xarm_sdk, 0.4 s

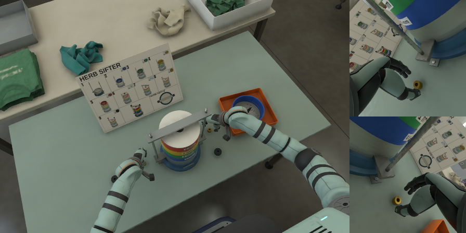R 569 -170 42, 0 0 -100, 87 50 0, 40, tips 13 13 105, 18 66 105, 3 65 105. L 555 168 40, 0 0 -100, -87 49 0, 40, tips 13 -13 104, 17 -66 105, 4 -65 105. Base. Camera 194 154 1062, 43 -18 -89, -43 -90 -3
right.set_servo_cartesian([568.7, -170.5, 41.5, 179.9, -0.1, 119.9])
right.set_gripper_position(425)
right.move_thumb(12.5, 12.8, 104.6)
right.move_index(18.3, 66.0, 105.4)
right.move_middle(3.4, 65.3, 105.5)
left.set_servo_cartesian([555.1, 168.4, 39.9, 179.9, 0.0, -119.7])
left.set_gripper_position(420)
left.move_thumb(12.7, -13.1, 104.4)
left.move_index(17.4, -65.7, 105.2)
left.move_middle(3.9, -65.2, 105.2)
base.move(0.0, 0.0, 0.0)

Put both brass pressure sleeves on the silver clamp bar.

right.set_servo_cartesian([568.7, -169.9, 37.9, 180.0, -0.2, 120.2])
right.move_thumb(12.4, 13.8, 104.5)
right.move_index(17.8, 65.5, 105.4)
left.set_servo_cartesian([555.1, 168.5, 37.4, 179.9, 0.0, -119.7])
left.set_gripper_position(418)
left.move_thumb(12.6, -12.8, 104.3)
left.move_index(17.6, -65.9, 105.1)
left.move_middle(3.9, -65.7, 104.7)
base.move(-0.1, 0.1, 0.0)
